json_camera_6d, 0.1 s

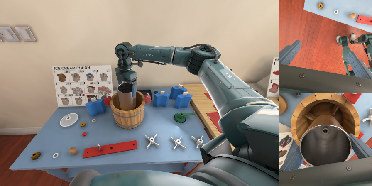R -69 -16 550, -2 79 61, 72 44 -54, 100. L -451 122 218, 0 78 62, 99 -7 9, 110. Base. Head -26 39. Camera 563, 0 -78 -63
{"right": {"position": [-0.069, -0.016, 0.550], "rotation": [0.692, -0.432, 0.578, 0.722, 0.437, -0.537], "gripper": 0.100}, "left": {"position": [-0.451, 0.122, 0.218], "rotation": [-0.114, -0.620, 0.776, 0.994, -0.067, 0.092], "gripper": 0.110}, "base": [0.000, 0.000, 0.000], "head": [-0.450, 0.680]}

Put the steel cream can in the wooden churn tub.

{"right": {"position": [-0.070, -0.004, 0.560], "rotation": [0.692, -0.432, 0.579, 0.722, 0.437, -0.537], "gripper": 0.089}, "left": {"position": [-0.451, 0.122, 0.218], "rotation": [-0.114, -0.620, 0.776, 0.994, -0.067, 0.092], "gripper": 0.110}, "base": [0.000, 0.000, 0.000], "head": [-0.450, 0.680]}
